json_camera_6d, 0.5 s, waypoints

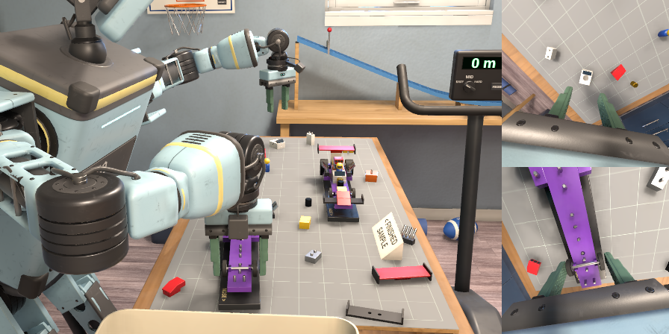R -20 175 912, 1 94 34, 100 -1 0, 69. L 85 -191 1664, 2 94 34, -80 21 -56, 48. Base. Camera 528, -1 -94 -34
{"right": {"position": [-0.020, 0.175, 0.912], "rotation": [-0.002, -0.338, 0.941, 1.000, -0.012, -0.002], "gripper": 0.069}, "left": {"position": [0.085, -0.191, 1.664], "rotation": [0.597, 0.260, -0.759, -0.802, 0.214, -0.558], "gripper": 0.048}, "base": [0.000, 0.000, 0.000]}

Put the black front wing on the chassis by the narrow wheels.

{"right": {"position": [-0.004, 0.145, 0.896], "rotation": [-0.002, -0.338, 0.941, 1.000, -0.008, -0.001], "gripper": 0.106}, "left": {"position": [0.085, -0.191, 1.664], "rotation": [0.597, 0.260, -0.759, -0.802, 0.214, -0.558], "gripper": 0.048}, "base": [0.000, 0.000, 0.000]}
